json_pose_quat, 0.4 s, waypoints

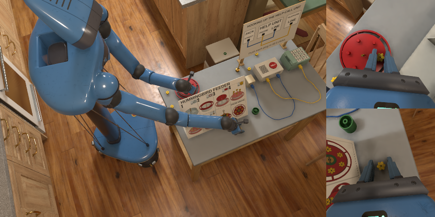R 778 -361 21, 55 5 -83, 9 -100 0, 38. L 551 -35 64, 39 32 -87, 63 -78 0, 24. Base. Camera 297 -891 1690, 2 42 -91, 98 -20 -7
{"right": {"position": [0.778, -0.361, 0.021], "rotation": [0.013, -0.956, -0.044, -0.291], "gripper": 0.038}, "left": {"position": [0.551, -0.035, 0.064], "rotation": [0.086, -0.910, -0.324, -0.245], "gripper": 0.024}, "base": [0.000, 0.000, 0.000]}

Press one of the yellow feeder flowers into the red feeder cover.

{"right": {"gripper": 0.000}, "left": {"position": [0.551, -0.035, 0.063], "rotation": [0.090, -0.910, -0.323, -0.243], "gripper": 0.039}}
